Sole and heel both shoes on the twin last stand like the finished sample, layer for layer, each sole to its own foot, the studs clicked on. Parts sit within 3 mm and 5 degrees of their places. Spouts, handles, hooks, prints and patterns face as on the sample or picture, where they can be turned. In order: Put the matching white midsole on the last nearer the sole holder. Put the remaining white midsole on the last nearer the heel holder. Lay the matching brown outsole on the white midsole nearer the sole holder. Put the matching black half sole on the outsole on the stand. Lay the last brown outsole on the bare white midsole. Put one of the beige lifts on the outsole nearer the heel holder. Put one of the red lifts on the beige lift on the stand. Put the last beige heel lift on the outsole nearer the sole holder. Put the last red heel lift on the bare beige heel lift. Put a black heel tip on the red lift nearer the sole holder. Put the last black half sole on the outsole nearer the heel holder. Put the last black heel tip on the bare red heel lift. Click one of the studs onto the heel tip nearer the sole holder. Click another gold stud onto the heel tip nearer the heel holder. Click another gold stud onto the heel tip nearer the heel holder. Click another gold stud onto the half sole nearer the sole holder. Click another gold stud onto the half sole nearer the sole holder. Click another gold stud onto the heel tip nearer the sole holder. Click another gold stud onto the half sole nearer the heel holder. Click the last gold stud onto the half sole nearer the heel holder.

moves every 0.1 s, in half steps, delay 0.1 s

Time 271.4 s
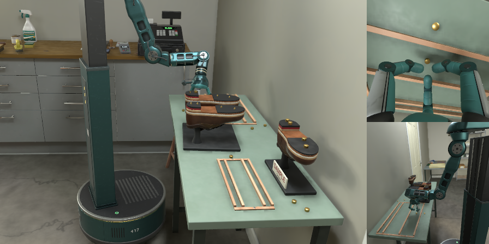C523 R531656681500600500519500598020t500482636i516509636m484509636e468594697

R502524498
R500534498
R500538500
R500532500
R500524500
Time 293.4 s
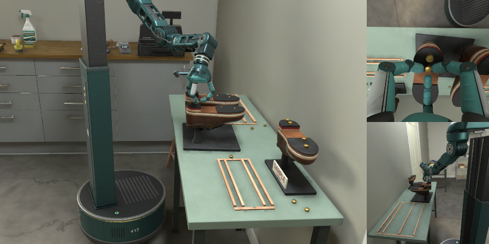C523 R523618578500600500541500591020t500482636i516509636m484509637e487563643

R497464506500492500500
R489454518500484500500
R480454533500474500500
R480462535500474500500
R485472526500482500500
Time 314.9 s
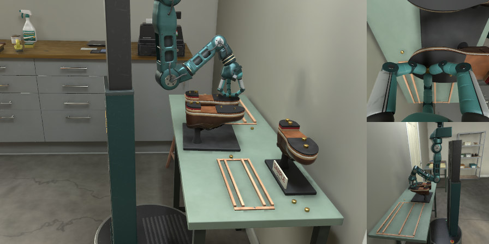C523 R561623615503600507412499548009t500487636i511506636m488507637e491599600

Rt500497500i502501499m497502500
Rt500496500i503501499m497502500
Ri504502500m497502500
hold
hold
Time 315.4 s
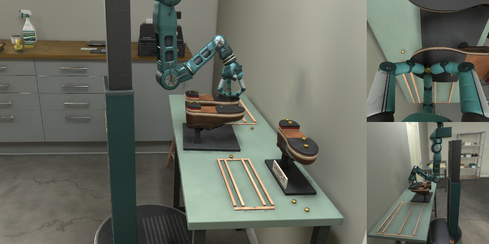C523 R561623615503600507413499548017t500483636i514508636m485509637e491599600

Rt500499501
R500490500
R502474500
R522462502498502500500
R554462505498506502500
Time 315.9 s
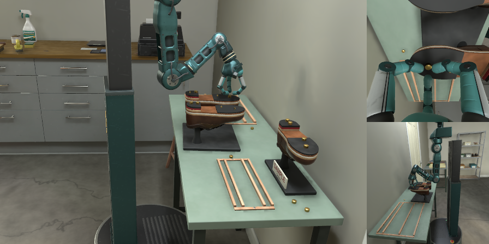C523 R562619615503600507413499548020t500481637i516509636m484509637e493599600

R582476508497510504500
R597496512495512503500
R598518519496514501500
R589538523496516501500
R575558523496518499500
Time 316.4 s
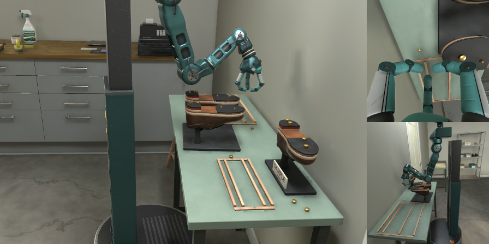C523 R584617618501600503418499557020t500481637i516509636m484509637e514595607

R557576524496520499500
R537590522496520499500
R519598519498520500500
R504602515498518498500
R496598510500518498500
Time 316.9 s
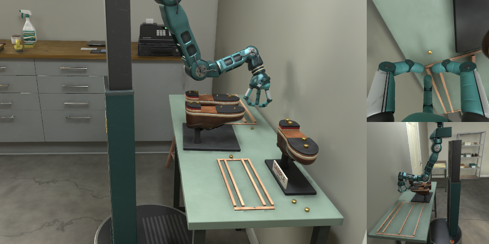C523 R595639624499600500429500571020t500481637i516509636m484509637e522591612

R491580507500514498500
R491558505500510498500
R494536501500506500500
R496516499
hold
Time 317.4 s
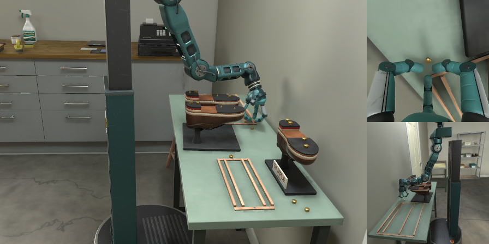C523 R593656625500600500437500577020t500481637i516509636m484509637e522591613

hold
hold
R500512500
R500526498
R500534498
R500538500
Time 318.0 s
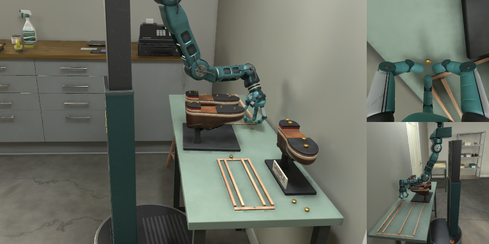C523 R593658625500600500437500577020t500481637i516509636m484509637e522591613

R500534500
R498524500
R498512500
hold
hold
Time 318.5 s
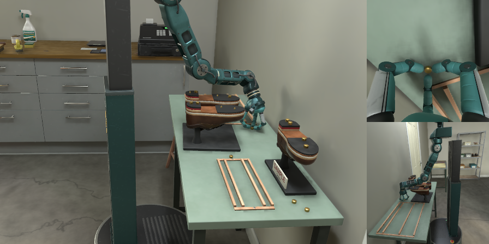C523 R593665625500600500437500577020t500481637i516509636m484509637e523591613

R500500500t500503500i498499500m503498500
Rt500506500i496498500m505497500
Ri496498500
Rt500505500i496497500m505497500
Rt500505500i496497500m505497500
Rt500499500i498499500m500500499
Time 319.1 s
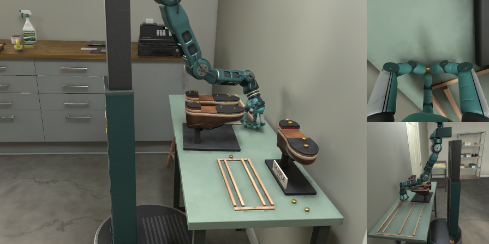C523 R593665625500600500437500577010t500487637i512507637m488507637e523591613

Rt500501498i497498498m503498497
Rt500503496i495497495m505497495
Rt500502498i497498497m504498497
R500496500
R500488500
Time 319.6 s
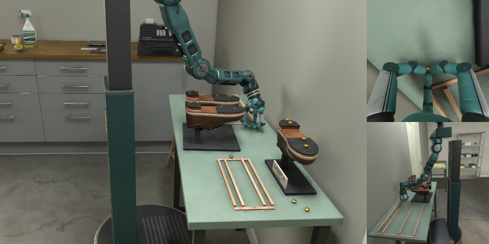C523 R593665625500600500437500577010t500487636i512507637m489507637e523591613

R500484500
R500482500
R500478500
R500474500
R500474500i496498497
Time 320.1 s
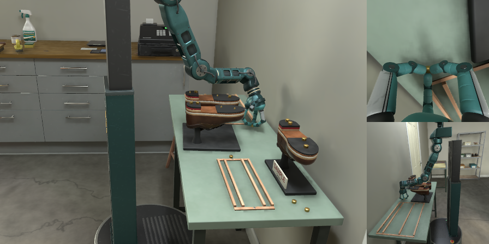C523 R593661625500600500437500577010t500487636i512507637m489507637e522591613

R500478500
R500486500
hold
hold
hold
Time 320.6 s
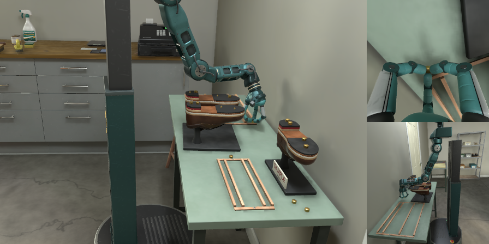C523 R593657625500600500437500577010t500487636i512507637m489507637e521592613

R507484507500496500500
R514468514500490500500
R518464527500478500500
R516468539500470500500
R505470545500464500500
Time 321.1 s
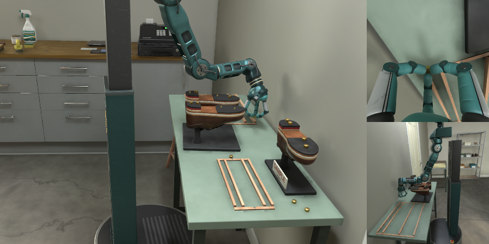C523 R596651629500600500429500570010t500487636i512507637m489507637e523591614

R490468545500462500500
R477468543500462500500
R468466543500464500500
R460464544500464500500
R452462543502462500500
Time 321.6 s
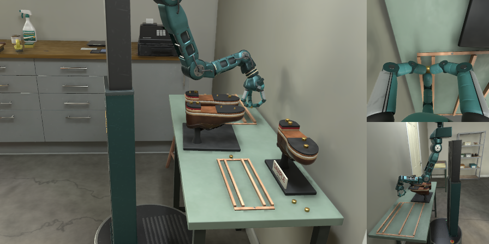C523 R591642641500600499409501543010t500487636i512507637m489507637e519592616

R446460544502462500500
R442458543500462500500t500502499i496497496
R438456542500464502500i495497496m504497497
R434456544500464502500m505497497
R432454545500464502500
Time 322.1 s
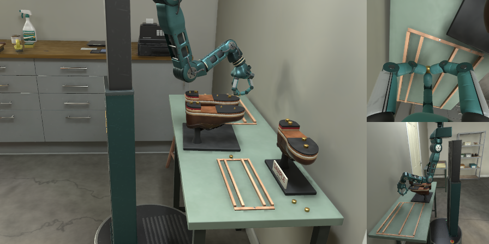C523 R576631652501600500400501509010t500487636i512507636m489507637e510595615

R430452545502462500500
R426452544502462500500
R424450544500462502500
R423448546500464502500
R423448546500464502500
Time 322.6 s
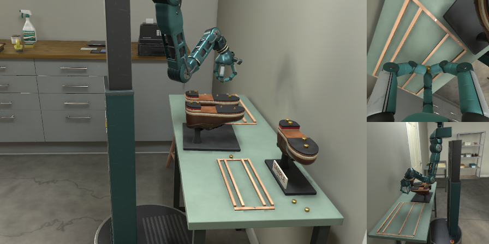C523 R557618664501600500403501475010t500487636i512507636m489506637e504596616

R425450546500464502500
R430454543500466502500
R444464533500474502500
R462474522500482502500i496497496m504497497
R482486511i496497497m503497498
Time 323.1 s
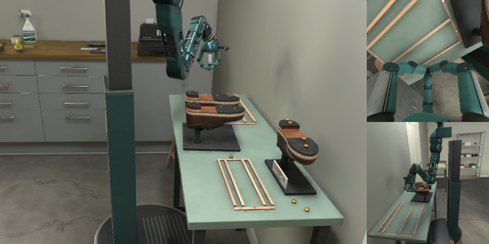C523 R539607674501600500414501449010t500487636i512507636m489506637e502595622

Rt500501499i496498497
R500500500t500502499
Ri497498498
hold
B495500495
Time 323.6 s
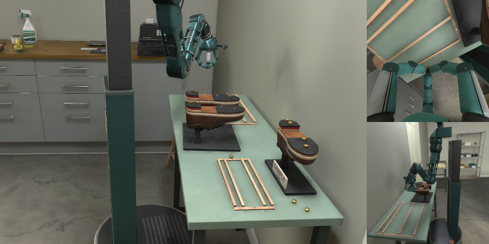C523 R538606675500600499415500447009t500487637i511507636m489506637e501594624

B486500486
B475501475
B465501466
R493496495 B457502458
B449502451
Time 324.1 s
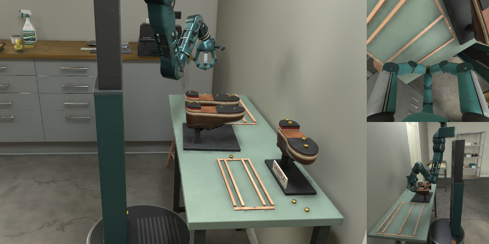C523 R533606667500600499411500454009t500487637i511507636m489506637e494594620

B442503443
B436503439
B432504434
B431504432
Ri498498498m503497497 B430505431
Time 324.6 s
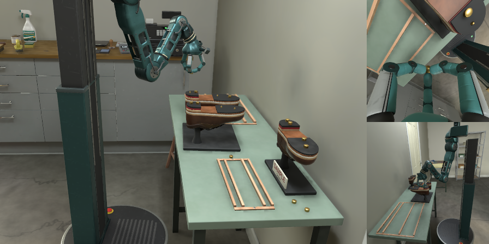C523 R515606647500600500403500474009t500487637i511507636m489506637e469594610

B430505432
B433504436
B436504440
B442503444
B448503450
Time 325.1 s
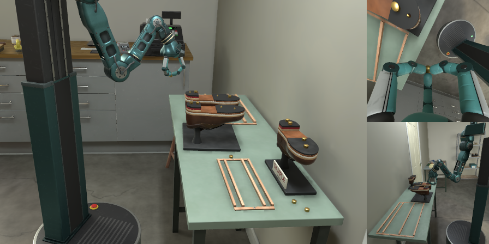C523 R491605630500600500400500498010t500487637i512507636m489506637e437594605

Rt500503498i498498499m503497498 B456502458
Ri498498499m503497498 B465502467
Ri498498499m503497498 B475501476
R506502501i498498499m502497498 B486501487
Ri498498498m502497498 B496501494
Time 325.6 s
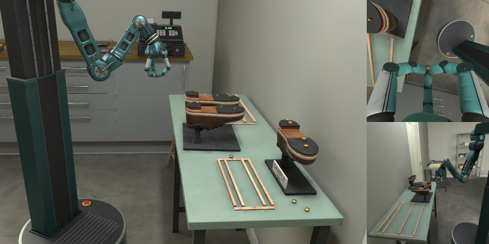C523 R476605624500600499401500511009t500487637i512507636m489506637e417594607

B506501489
B516501475
B526500458
R505502495 B535499443
Ri498497498m502497498 B542498432
